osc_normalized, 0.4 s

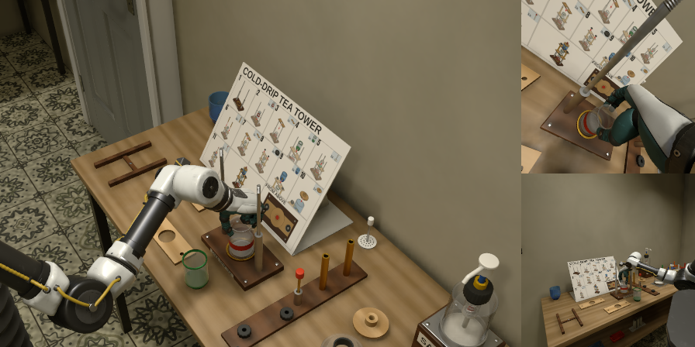R 514 -472 100, 0 -2 -100, 90 -44 1, 40, tips 16 19 124, 24 74 125, 6 74 125, -10 43 56, -22 42 51. Base. Camera -324 -979 1148, 65 36 -67, 48 -88 0

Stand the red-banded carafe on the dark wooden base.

[0.005, 0.000, 0.026, 0.000, 0.000, 0.000, -0.15, -0.006, -0.172, 0.018, 0.008, 0.116, 0.005, 0.000, 0.129, 0.018, 0.002, -0.002, 0.008, 0.000, 0.000, 0.000, 0.000, 0.000, 0.000]
